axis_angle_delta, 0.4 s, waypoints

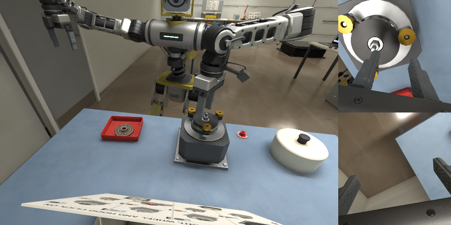R 351 -420 332, 0 0 -100, 7 100 0, 110. L 434 247 217, 0 -1 -100, 95 -31 0, 44. Base. Camera 875 290 498, -77 -29 -57, -37 93 2

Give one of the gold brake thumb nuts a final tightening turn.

right position: 0.0 0.0 0.0
left position: 2.2 2.1 -1.6; rotation: 0.00 0.00 1.00 38.0
base: 0.0 0.0 0.0
